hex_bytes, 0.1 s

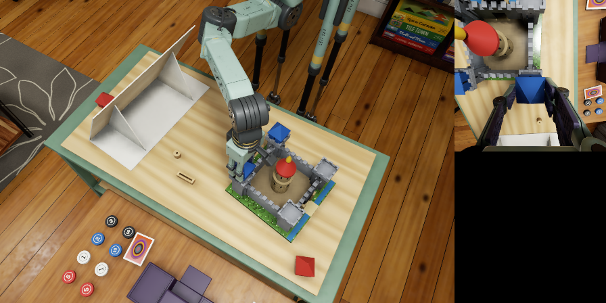R 40 804 394, 0 100 0, -65 0 -76, 48. Base. Camera 985, 0 88 48, 100 0 0

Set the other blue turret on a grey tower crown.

7FD803813800800800AFC800800800
